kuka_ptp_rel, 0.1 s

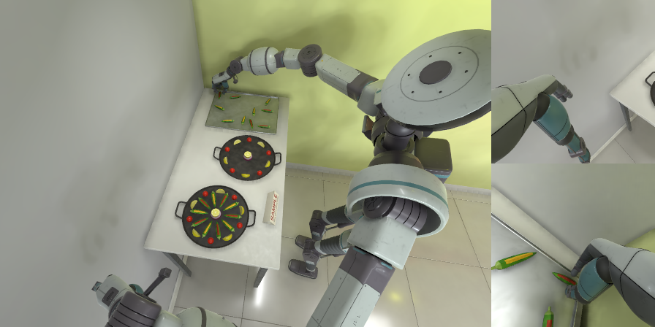R joints 100 42 -115 42 120 -28 -27, 947 -535 897, 7 -12 -99, 97 25 4, 12, tips 21 35 153, 23 81 155, 9 55 93. L joints 35 65 11 95 65 -84 0, 638 659 1150, 0 0 -100, -100 0 0, 119, tips 21 13 152, 30 -130 154, 6 -130 154. Torso joints 523. Base. Camera 333 611 1925, 19 -54 -82, -93 -37 3

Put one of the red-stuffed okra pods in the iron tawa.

R: PTP_REL {A1 0.18, A2 0.41, A3 -0.27, A4 0.75, A5 -0.34, A6 0.30, A7 0.46}
R: GRIP(12.7)
